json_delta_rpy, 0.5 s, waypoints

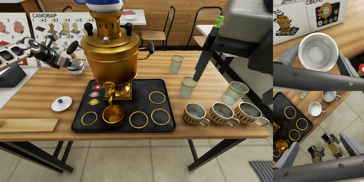R 272 -164 301, 22 -13 -97, -52 -85 0, 98. L 673 337 72, 56 -36 -75, -55 -84 -1, 82. Base. Head 0 46. Camera 121 0 440, 69 0 -72, 0 -100 0

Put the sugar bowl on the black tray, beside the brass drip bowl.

{"right": {"position": {"x": -0.3, "y": 0.0, "z": 0.1}}, "left": {"position": {"x": -142.9, "y": -57.8, "z": 43.2}, "rotation": {"roll": -0.3, "pitch": 0.0, "yaw": -24.0}, "grip": 0.65}, "base": {"forward": 0.2, "left": 0.1, "turn_left": 0.0}}
